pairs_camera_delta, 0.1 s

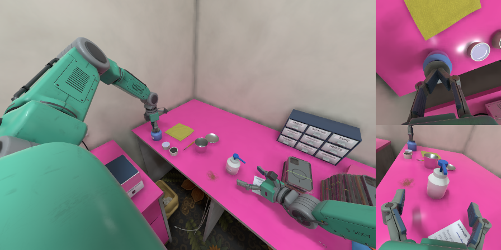R 272 224 608, -47 -21 86, 86 -30 41, 116. L -208 27 856, 0 80 60, 58 49 -65, 0. Base. Head 43 36. Camera 607, 0 -80 -60

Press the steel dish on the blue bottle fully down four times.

R: position x=+0 y=+0 z=+2 rotation rx=-0.1 ry=+0.0 rz=+0.0 | L: position x=+0 y=-5 z=-4 rotation rx=-0.5 ry=+0.0 rz=+0.0 grip=+1 | base forward=+0 left=+0 turn_left=+0.0
